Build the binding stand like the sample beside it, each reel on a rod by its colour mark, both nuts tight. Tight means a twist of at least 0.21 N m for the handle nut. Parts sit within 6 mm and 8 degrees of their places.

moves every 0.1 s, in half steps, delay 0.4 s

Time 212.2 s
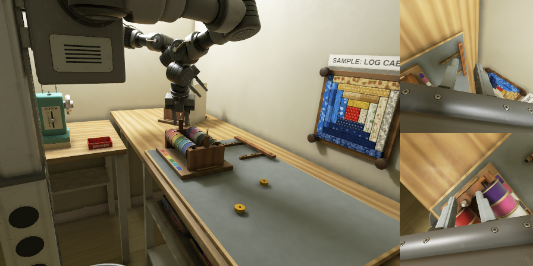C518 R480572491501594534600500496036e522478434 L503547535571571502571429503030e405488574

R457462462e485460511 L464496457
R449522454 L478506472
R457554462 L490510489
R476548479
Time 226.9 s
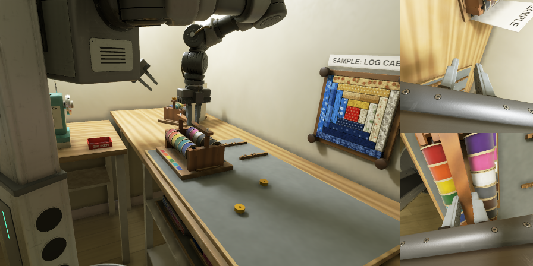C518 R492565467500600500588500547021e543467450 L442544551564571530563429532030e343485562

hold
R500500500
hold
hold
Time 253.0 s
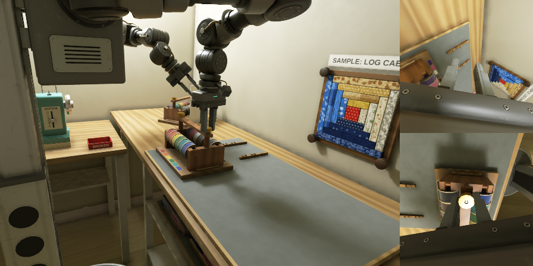C518 R505563442500600500421500438026e541468401 L493543523571571501571429503030e408485573

R500500500500574500500e499492503
hold
hold
hold
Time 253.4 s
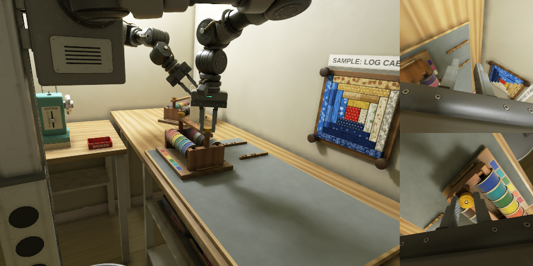C518 R505563442500600500401500517026e541467401 L494543523571571501571429503030e408485573

hold
hold
R500500500500500500510
hold
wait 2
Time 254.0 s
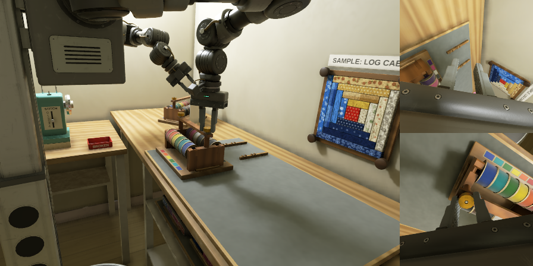C518 R505563442500600500407500538026e540466402 L493543523571571501571429503030e408485573

hold
hold
hold
R500500500500456500500 L496492487499500511512
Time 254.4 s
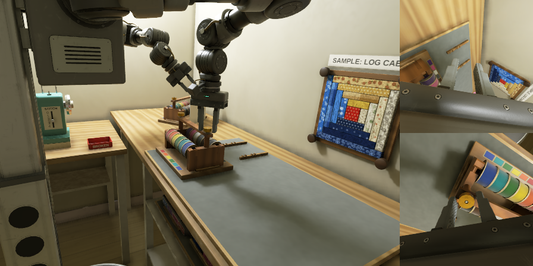C518 R505563442500600500407500538036e540466402 L494543523571571501571429503030e408485573

R500500500500412500500 L489484474499500522500
R500500500500386500500e497490505 L485486456499500530500
R501502497500386500500 L480498446501500534500
R501500497500386500500 L476508441502500537500e602422447
R500498500500386500500 L473512439501500540500e597412438
R498498501500386500500 L474516441500500538500e587422433
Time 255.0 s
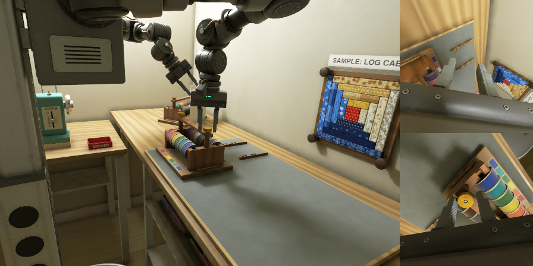C518 R505563443500600500401500489036e540466402 L492542519562579500578438504042e418477571

R498500501500386500500 L474520441500500538500e578454436
R500500500500386500500 L475522443500500538500e570472438
R500500500500386500500 L473526446498500539500e562470435
R500500500500386500500 L476530449499500536500e557482438
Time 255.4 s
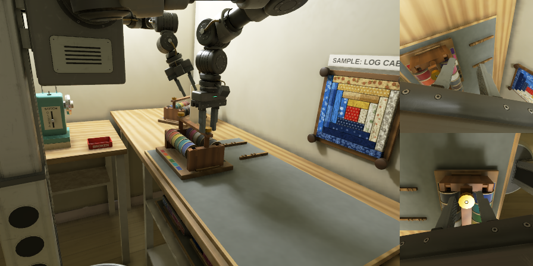C518 R505563442500600500439500421036e540464403 L487544507540592501592460504042e437462559

R500500500500386500500 L478532455499500534500e550504447
R500500500500386500500 L485528467498500526500
R500500500500388500500e500490500 L490524484499494517500
R498500501500386500500 L494516496499458509500
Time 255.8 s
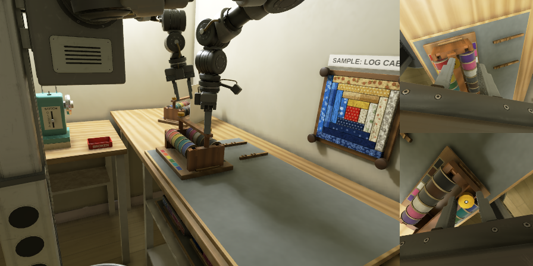C518 R505563442500600500514500401036e539463404 L482549496514599501599486504042e450456546

R499498503500386500500 L498506501499418503500
R500500500500386500500e497490503 L498500501500396500500e500492500
R500500500500386500500 L500498500500390500500e501484496
R499500498500386500500 L502498499500390500500
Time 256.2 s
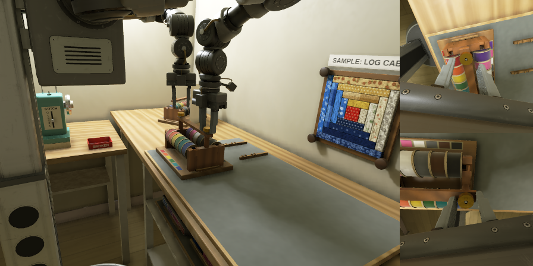C518 R505563442500600500575500434036e539462404 L480554491501600500600499508042e456459541

R499500498500384500500 L499500498500388500500e500504500
R500500500500384500500 L500500500500388500500
R500500500500386500500 L500500500500398500500
R500498500500388500500e497488503 L500500500500434500500
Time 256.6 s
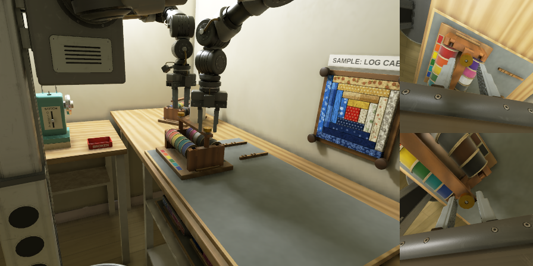C518 R505563443500600500600500507036e538459405 L479554491500600500570500572042e456459540

R500498500500386500500
R500498500500386500500
R500500500498386501500e496492506
R500500500498386501500
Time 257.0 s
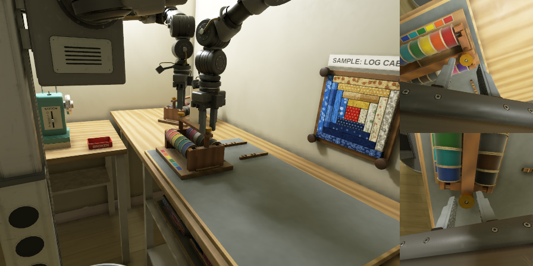C518 R505563442500600500555500583036e538458405 L479554491500600500500500600042e456461541

R498500501500394500500
R500500500500430500500
hold
hold
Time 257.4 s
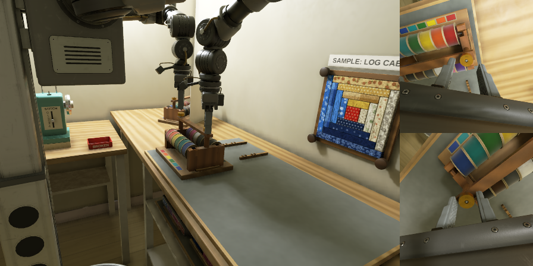C518 R505563442500600500478500598036e537456406 L480554491500600500498500600042e456461541

R500500500500500500500
hold
hold
L498518501
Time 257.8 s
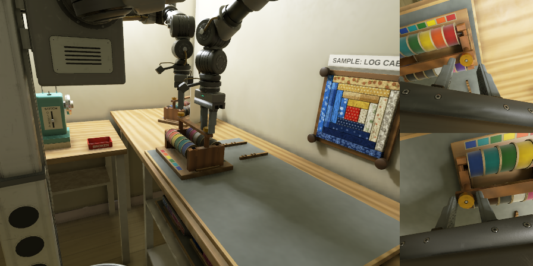C518 R505563442500600500450500586036e537456406 L480554491500600500499500600042e456461541

L500538500
L500544500
R500500500 L500534500
L500520500
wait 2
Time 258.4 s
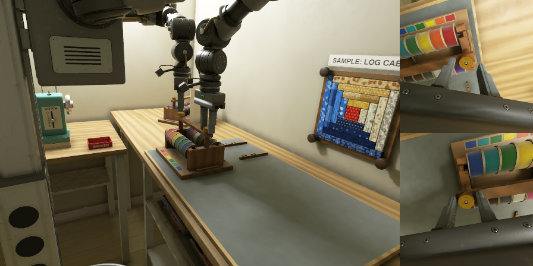C518 R505563443500600500449500586036e537456406 L479558491500600500499500600042e457464541

hold
hold
R500500500500500500481 L500500500500500500475
hold
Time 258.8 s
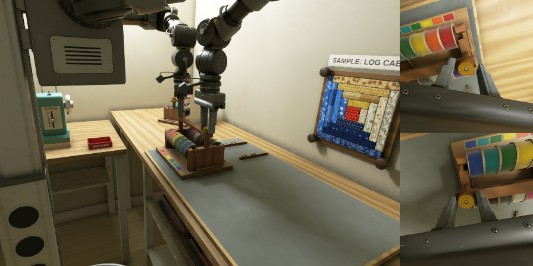C518 R505563443500600500449500586036e537456406 L479563491500600500499500600042e457468541

hold
hold
hold
hold
R500500500500524500500 L500500500500524500500e501492497
